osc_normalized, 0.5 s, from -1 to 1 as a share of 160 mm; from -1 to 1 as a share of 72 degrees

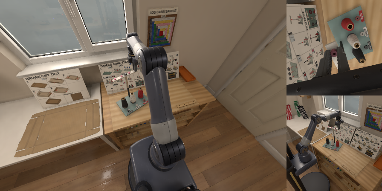R 651 -4 1065, 1 -1 -100, -98 -20 -1, 14. Base. Camera 14 130 1532, 60 -19 -78, -31 -95 0

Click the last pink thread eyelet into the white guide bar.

[-0.008, -0.007, 0.063, 0.000, 0.000, 0.000, 0.52, 0.000, 0.000, 0.000]
